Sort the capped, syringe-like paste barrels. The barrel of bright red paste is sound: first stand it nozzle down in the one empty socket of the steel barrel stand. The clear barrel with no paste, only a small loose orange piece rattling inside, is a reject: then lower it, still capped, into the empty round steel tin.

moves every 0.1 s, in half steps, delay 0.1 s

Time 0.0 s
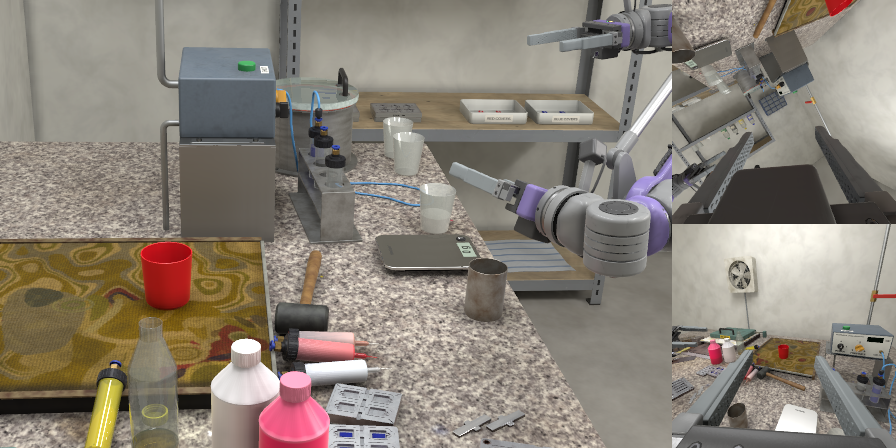C524 R593591658409507458459511591080e705563599 L552611547453507588417462459080e647564557

hold
R501500501 L494506500
R503500506500502500500 L483514500499502501500
R504500513500504500500 L465528499490508507500
R506502517501504499500 L446546497479516513500
R508502523501506499500 L435560497466526520500
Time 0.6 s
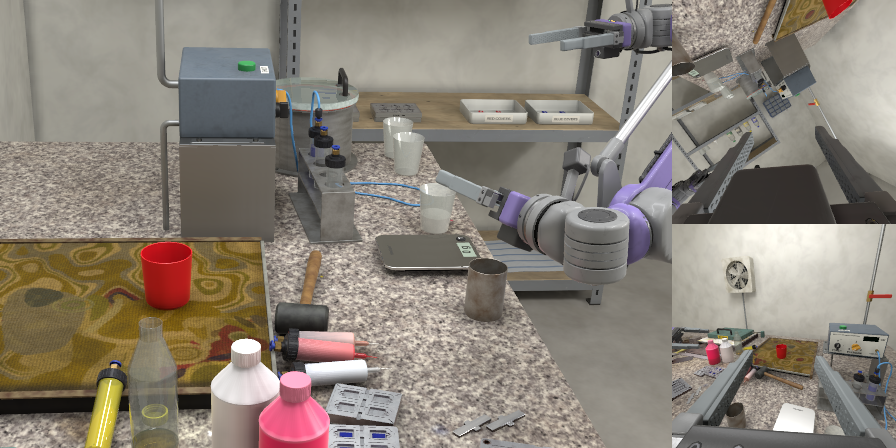C524 R594591660409507460461511592080e705563599 L544618547458512590417454468080e638563549

R513500527500508500500 L432566497453536530490
R517502531500510500500 L432568497446542534500
R518502535501510499500 L434568496445544532481
R520502537501510499500 L434568493443542534500
R520502537501512499500 L434570493445542535490
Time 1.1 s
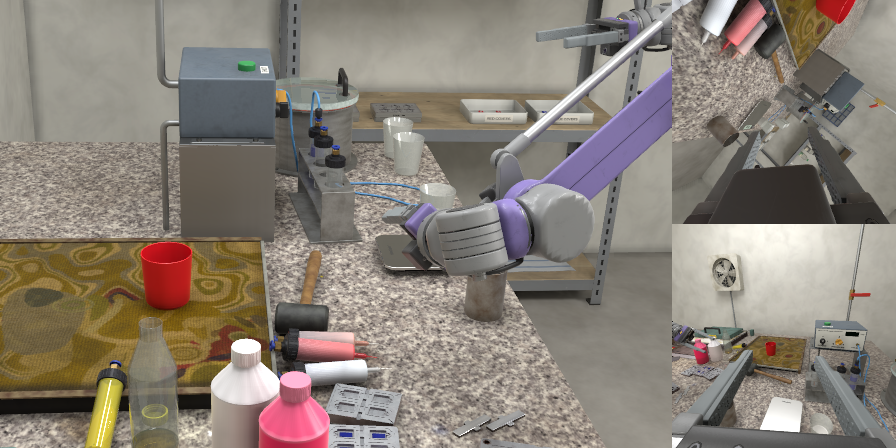C524 R599591669405509469470510595080e703563598 L525637546485548586435430528061e617568539

R521500535501512499500 L435570494445544535500
R521500535501510499500 L434572496445542535490
R520500534501510499500 L434578498445542535500
R520500531501510499500 L436584501446542534500
R520500526501508499500 L442584507458532528500
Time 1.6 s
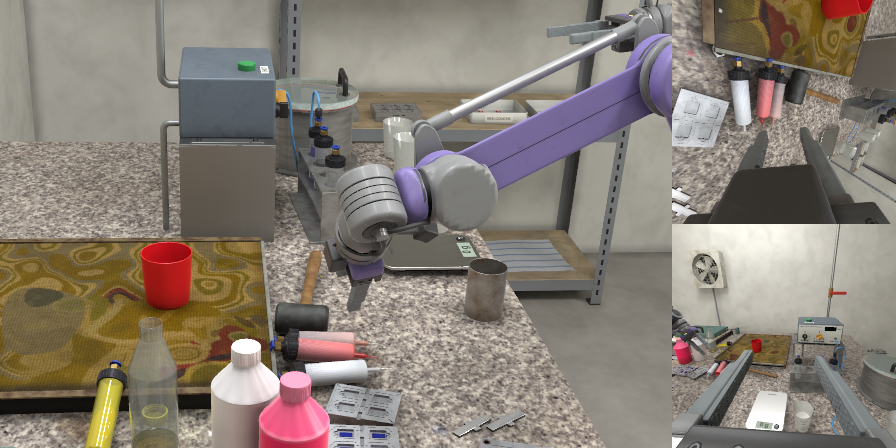C524 R605592679403510479480509597080e701563597 L507658545494583556481444581041e605574539

R516500521500506500500 L452580517475518517500
R511500517500506500500 L469564520487508507500
R507502510 L484542516
R504500504 L494522508499500501500
hold
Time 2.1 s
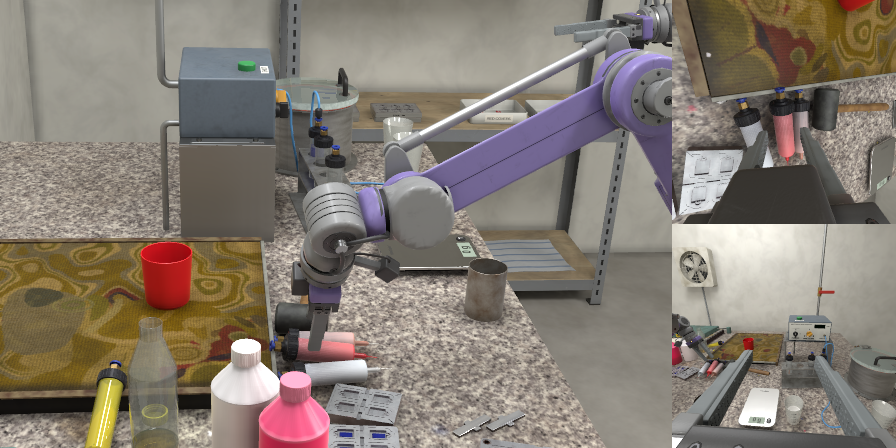C524 R607592683402511483484509598080e700563597 L499673549492589545493454589041e598579541

R501500501
hold
hold
L500504503
L499512507
L497524511
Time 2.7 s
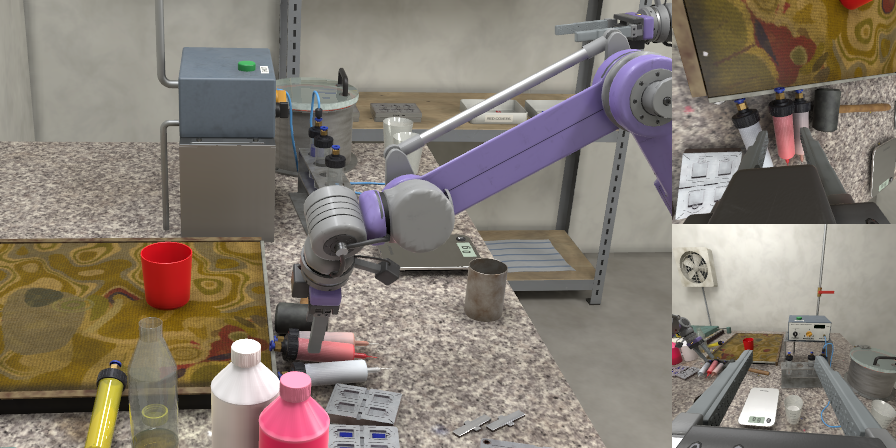C524 R608592683402511483484509598080e700563597 L499674550492589545493454589041e597579541

L494534517500498503500
L493536518
L496528516
L497520511
L497516508
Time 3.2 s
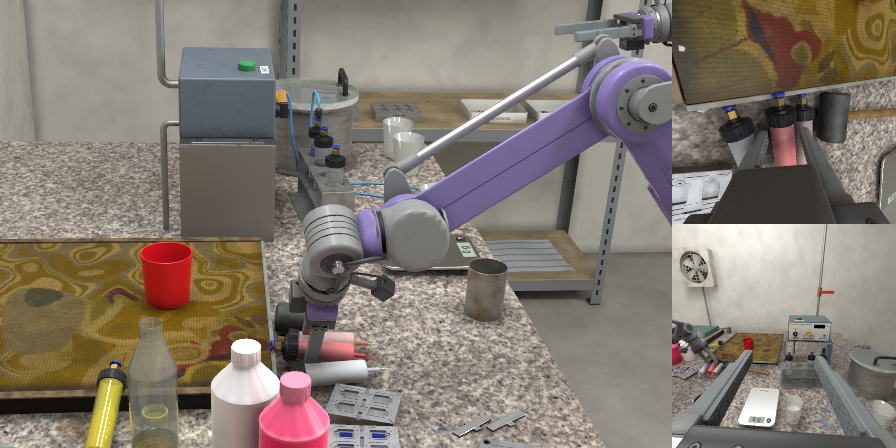C524 R608592683402511483484509598080e700563597 L498682554490589545493454589041e594582542

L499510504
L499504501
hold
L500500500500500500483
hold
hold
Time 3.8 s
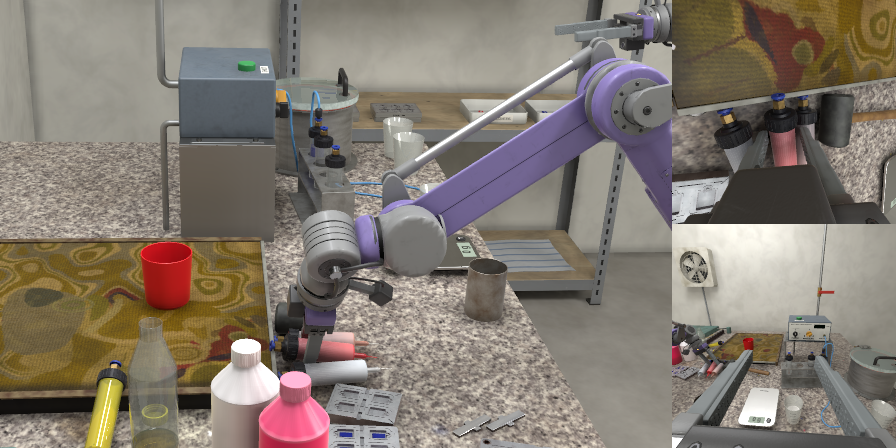C524 R608592683402511483483509598080e700563597 L497684555490589545493454589034e593582542

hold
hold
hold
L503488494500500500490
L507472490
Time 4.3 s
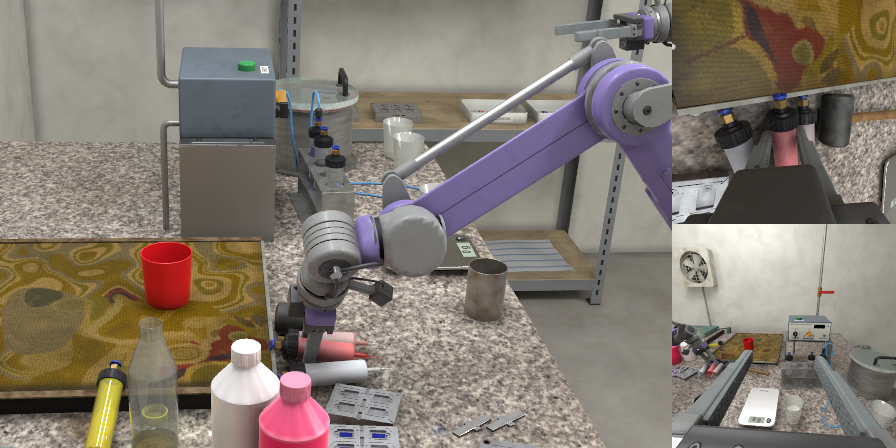C524 R607592683402511483483509598080e700563597 L498683554490589545493454589030e594582542

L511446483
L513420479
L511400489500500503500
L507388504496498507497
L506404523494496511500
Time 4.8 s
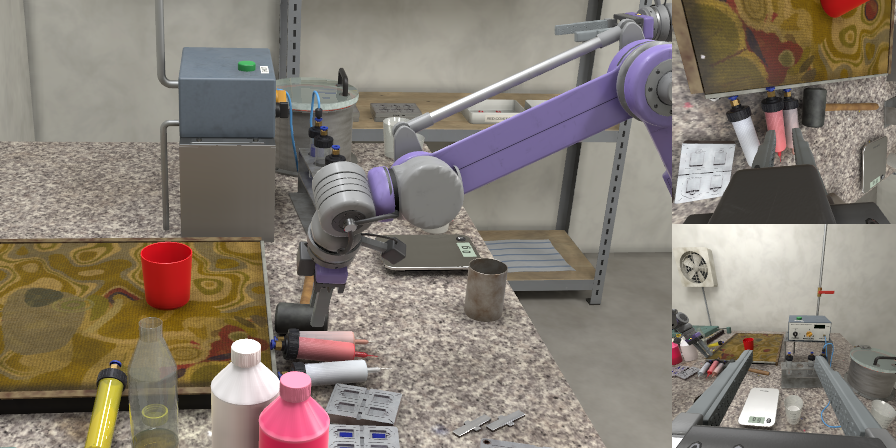C524 R607592683402511483484509598080e700563597 L500660551488589544493455589020e605574543

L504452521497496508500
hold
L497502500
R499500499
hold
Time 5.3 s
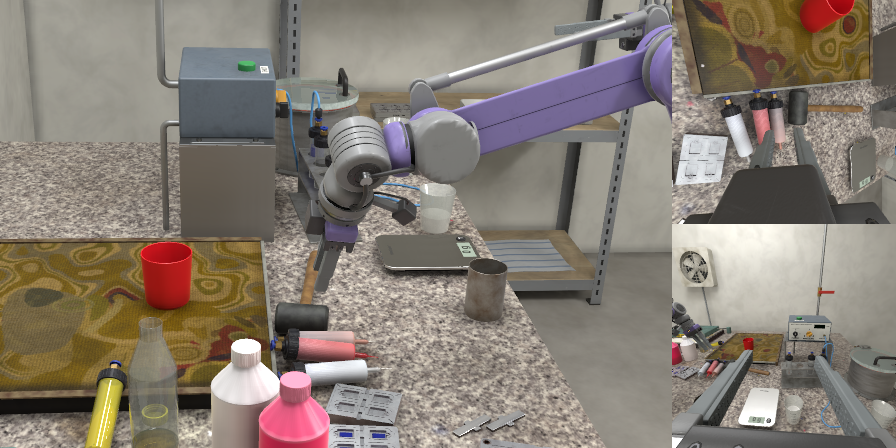C524 R607592683402511483484509598080e700563597 L501654554484589542493456590024e610571544

L500500500500500500503
R500500500 L500506494
L503514489500500500512
L503528483504500501500
L503542477507502501500
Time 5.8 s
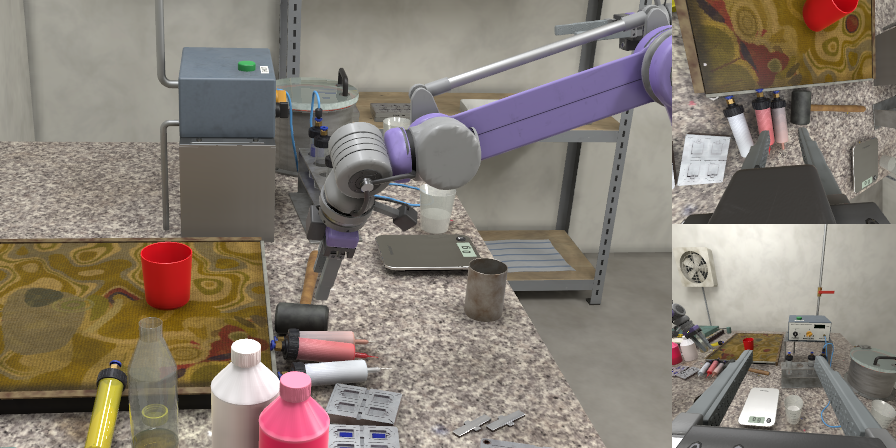C524 R608592683402511483483509598080e700563597 L501657552483589543494455589036e609572544

L499558479508502503500
L494570486510502504500
L493568501508500503500
L491558514504500501503
L490550521501500501500
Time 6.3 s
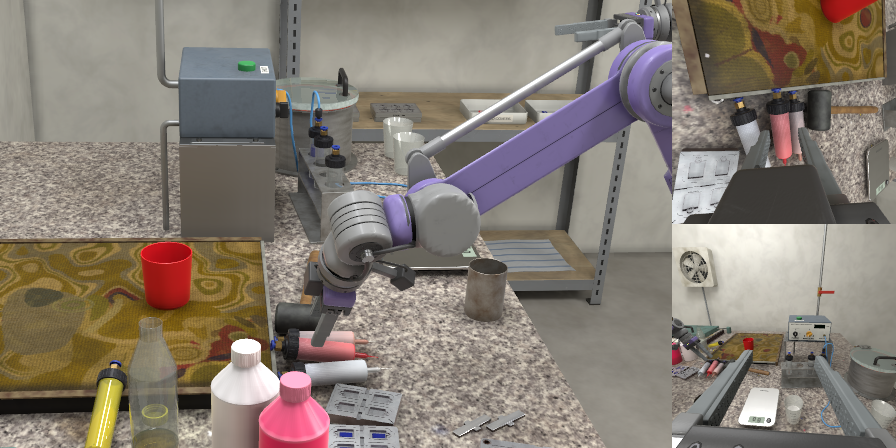C524 R608592683402511483484509598080e700563597 L500674550482585550496448586037e601577541

L489544523
L490534521
L493524516
L496518510
L497512508
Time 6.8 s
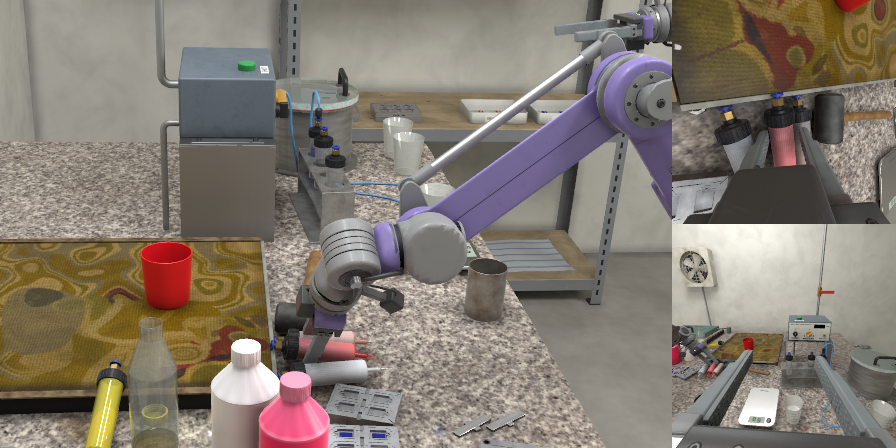C524 R608592683402511483484509598080e700563597 L498683555481584550496448585039e596580541

L499506504
hold
L500500500500500500483
hold
hold
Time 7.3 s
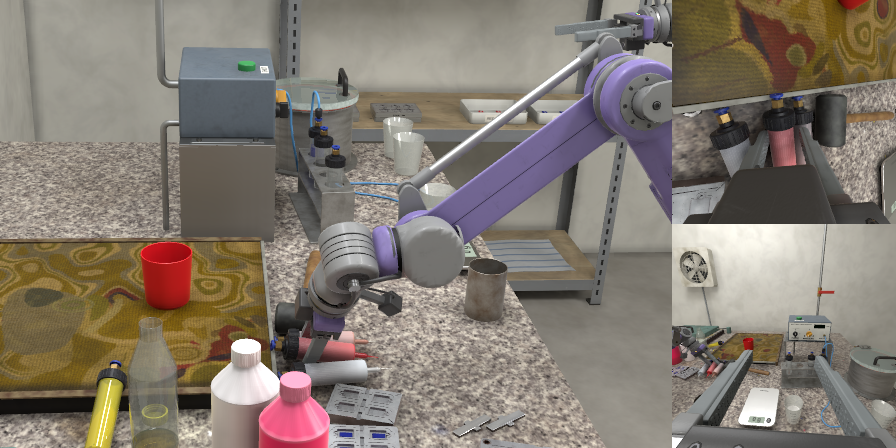C524 R608592683402511483484509598080e700563597 L497684556481584550496448585030e595580542

hold
hold
hold
L503488494500500500490
L507472487
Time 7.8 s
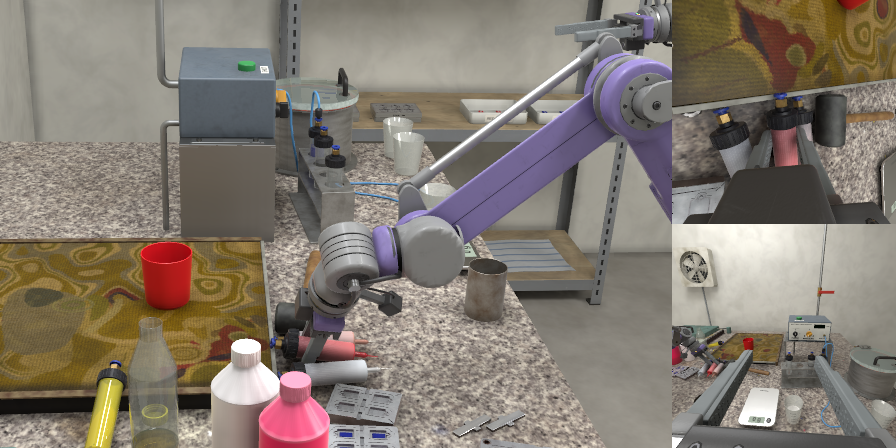C524 R607592683402511483484509598080e700563597 L498683555481584550496448585030e596580541

L513448482
L514426477
L513404484496498496500
L510392499487494490500
L516396518472492483500
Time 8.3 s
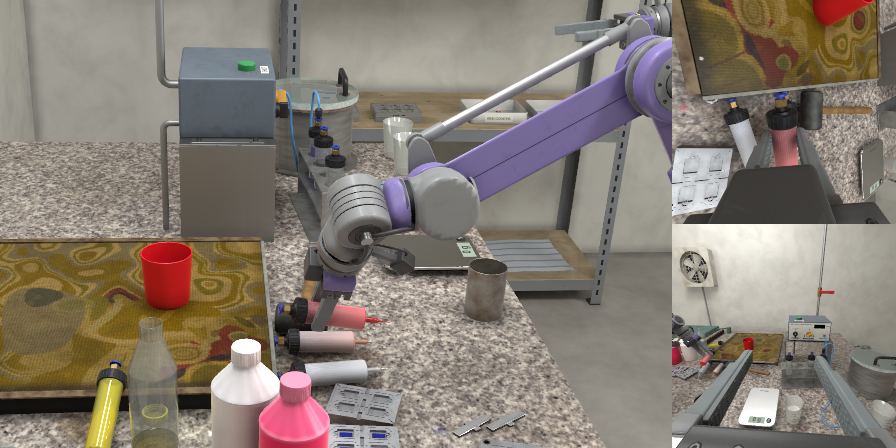C524 R608592683402511483484509598080e700563597 L501661551483587546492453588030e607573543

L525408540458490477500
L531430557448490479500
L534452568443492486500
L534470576441496497500
L532480581439498510500
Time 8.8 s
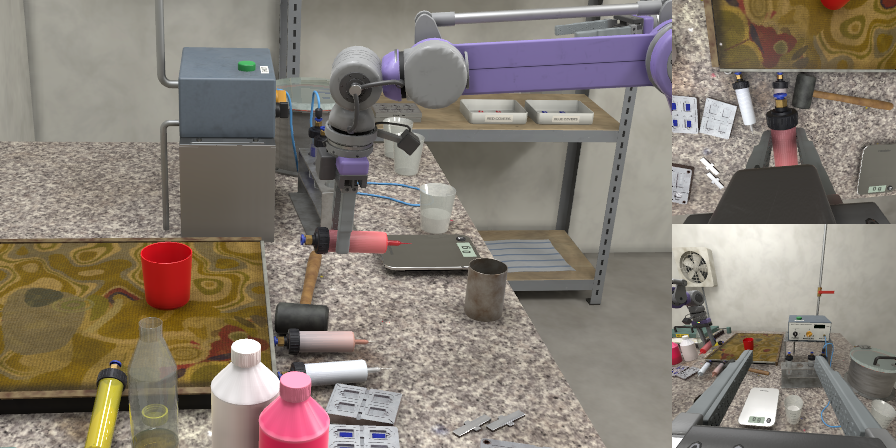C524 R607592683402511483484509598080e700563597 L509643567495600497481502598030e615570552

L529488584445500524500
L528492585450502535500
L524490583457504542500
L521488583466506551500
L518488583476506555500
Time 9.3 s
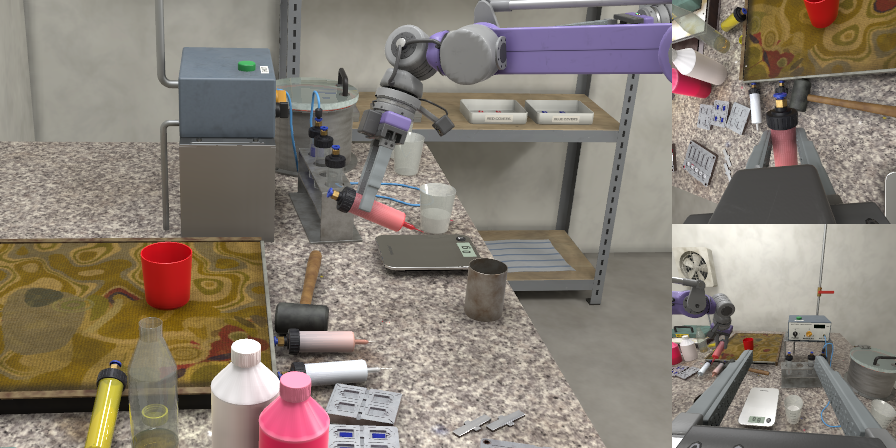C524 R607592683402511483484509598080e700563597 L517640594457578454473537589030e623568559

L517488582484508558500
L518488581490508561500
L518488581496510561500
L517486579503512559500
L520484579507512561500
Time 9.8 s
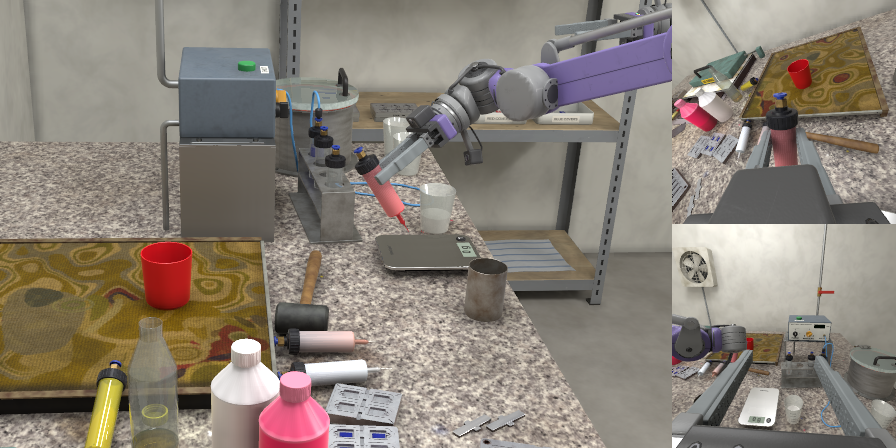C524 R608592683402511483484509598080e700563597 L522637614421543456463525590030e626569565

L524484589511514559500
L527486598513518552500
L528490596511518537500
L528492588508514523500
L521496564504510510500
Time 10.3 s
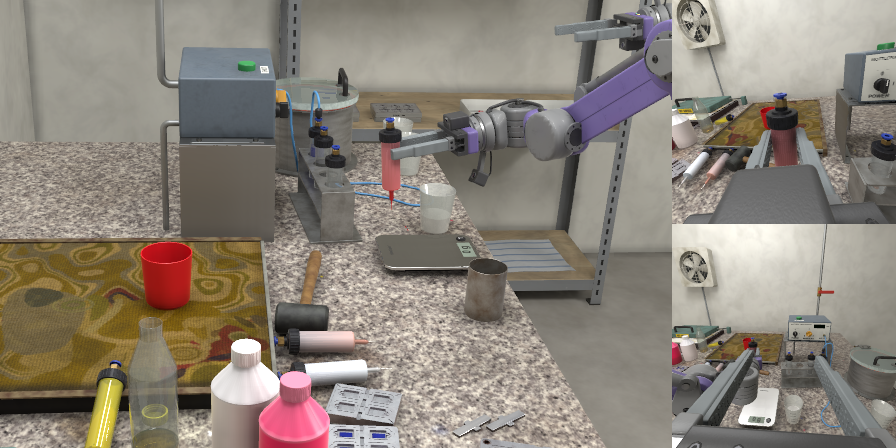C524 R608592683402511483484509598080e700563597 L529633640405510471471501596030e624575578

L513498538
L504498516
L501500504500500500500
hold
hold
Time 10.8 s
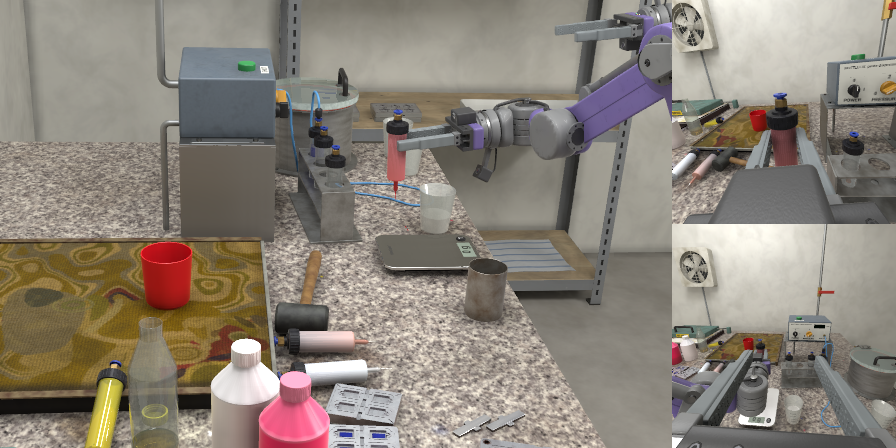C524 R608592683402511483484509598080e700563597 L531633645404509473473500596030e624576580

L497500506
L494500514
L489500528
L483498542
L477500557499500501500
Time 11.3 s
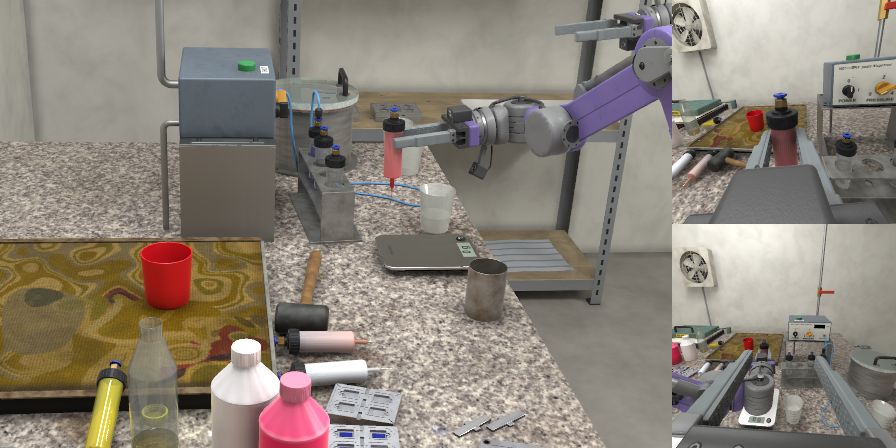C524 R608592683402511483484509598080e700563597 L528633651404509473473500596030e623579584

L474500565500500503500
L472500568
L472498571
L472498571499500501500
L472500571
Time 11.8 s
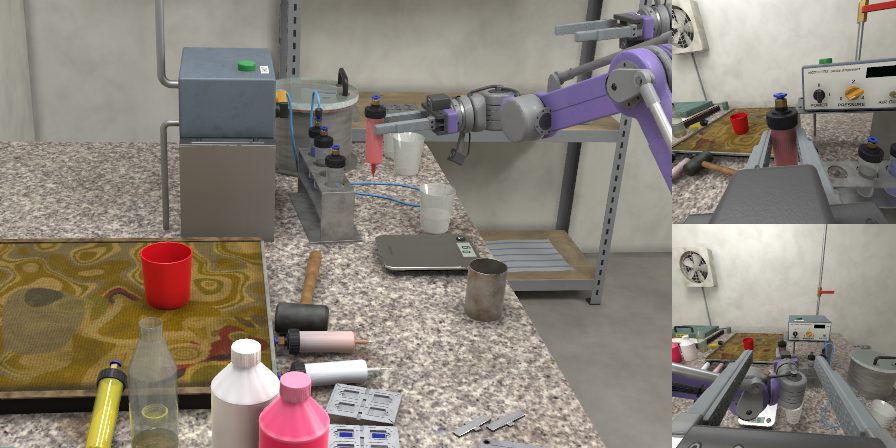C524 R608592683402511483484509598080e700563597 L521633670404507472472500596030e618592598

L466500568500500503500
L460500562
L455500545
L452500528
L456506515
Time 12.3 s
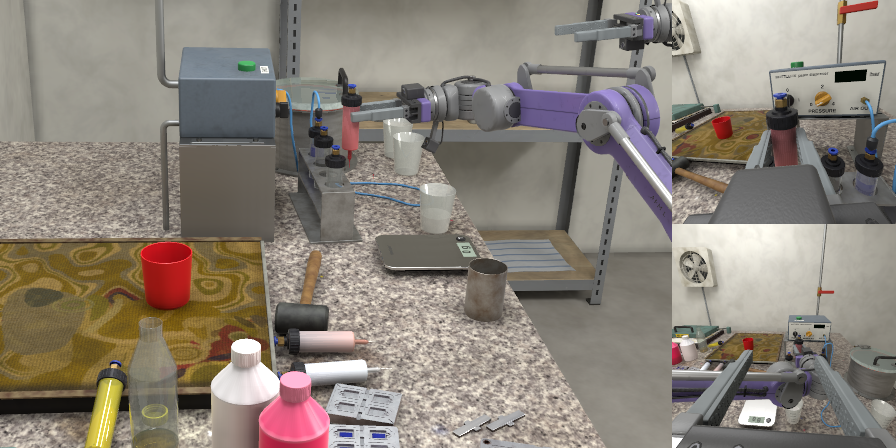C524 R608592683402511483484509598080e700563597 L509633684404507472472500596030e612611609

L463514506
L475524503
L486532503
L494534500
L499534499
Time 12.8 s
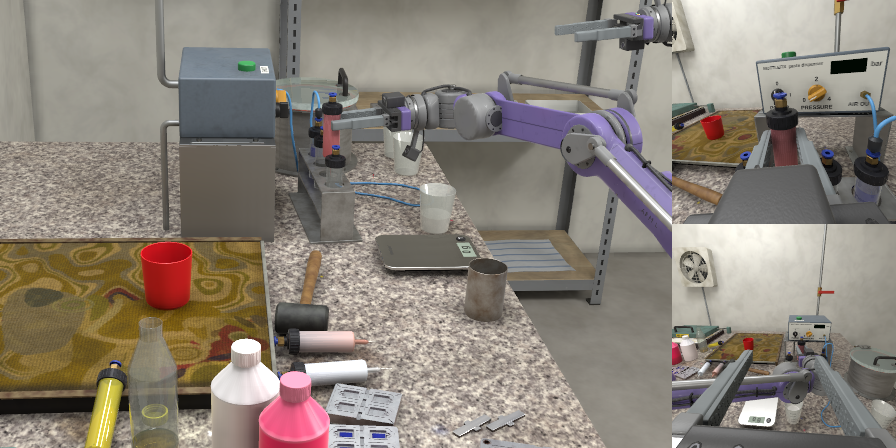C524 R608592683402511483484509598080e700563597 L503641685404506472472500596030e609619611

L501528499
L500522500
L500520500
L500522500
L500524500
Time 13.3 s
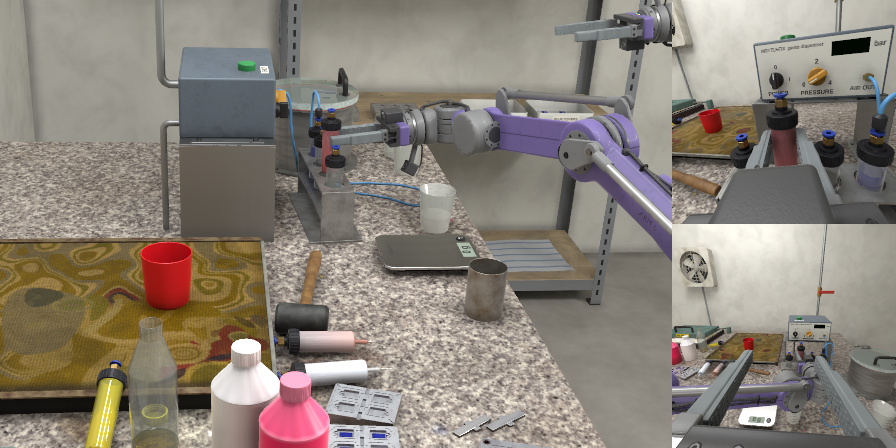C524 R608592683402511483484509598080e700563597 L503647685404506472472500596030e609621612

L500528500
L500530500
L500532500
L500530500
L500524500
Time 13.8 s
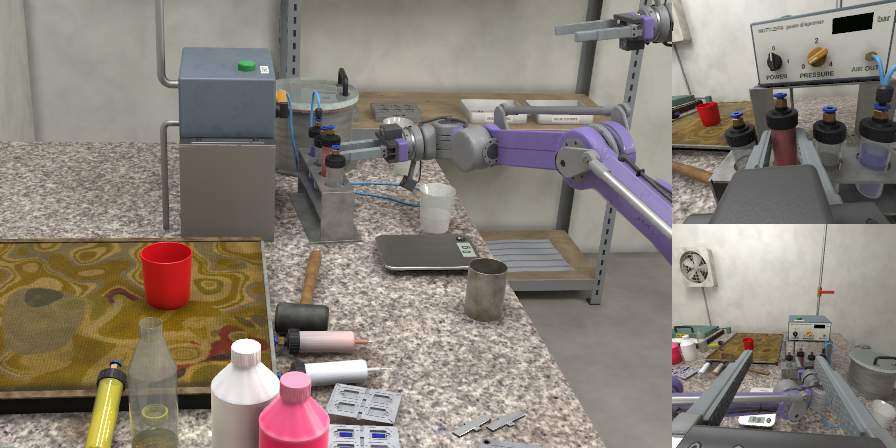C524 R608592683402511483484509598080e700563597 L503655685404506472472500596030e608625613

L500518500
L500512500
L500506500
hold
hold
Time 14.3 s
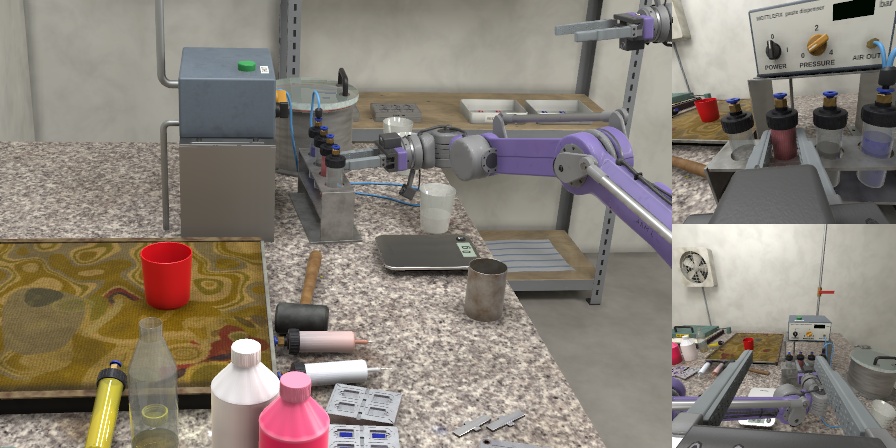C524 R608592683402511483484509598080e700563597 L503658685404506472472500596030e608627613

L501500501500500500513
hold
hold
hold
L501500499
L506498500501500499500
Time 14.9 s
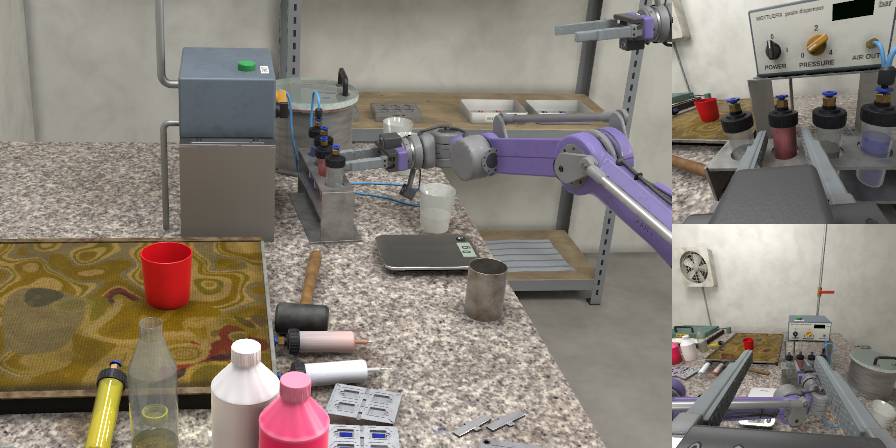C524 R608592683402511483484509598080e700563597 L503658685404506472472500596043e608627613

L511494503501500493500
L517494506504500484500
L520494506509500475500
L524496507511500463500
L530494507511502458500
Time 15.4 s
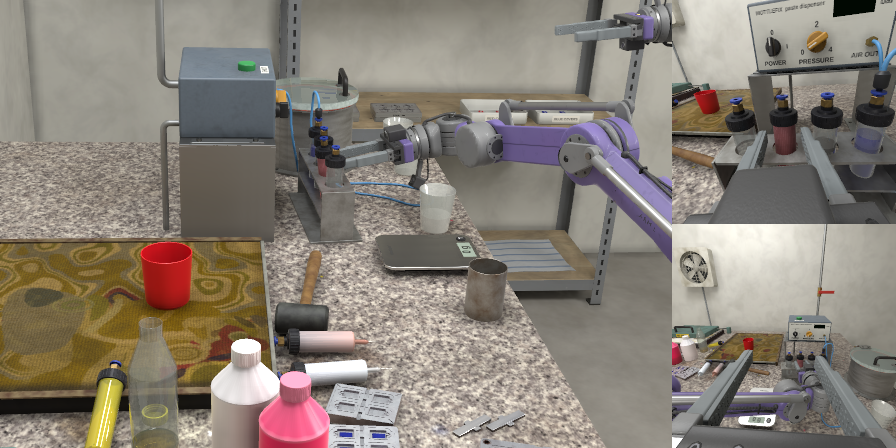C524 R608592683402511483483509598080e700563597 L507657686406522473472499596043e610619612

L537490503509512463500
L541486496503520475500
L534490477499528490500
L523496463499534501500
L511502452499536510500
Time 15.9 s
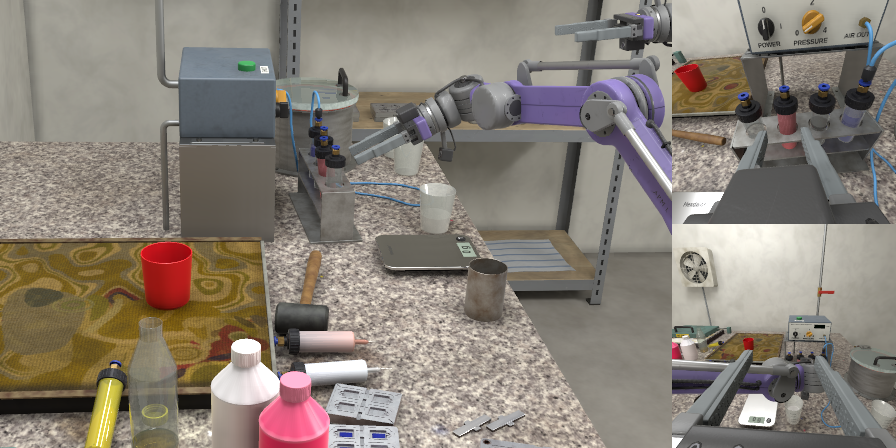C524 R608592683402510482483509598080e700563597 L517655684411544490489501599043e615594598

L507504451500534514500
L504506453503530511500
L502506459503526508500
L497506469501516504500
L496506482
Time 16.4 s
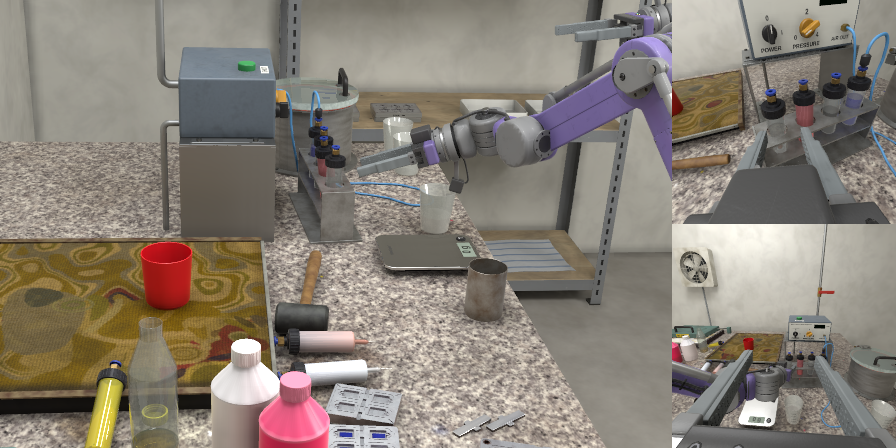C524 R608592683402511482483509598080e700563597 L518656671408535517518500598043e618581584

L494504492500500500500
hold
hold
hold
L494500503
L486502506
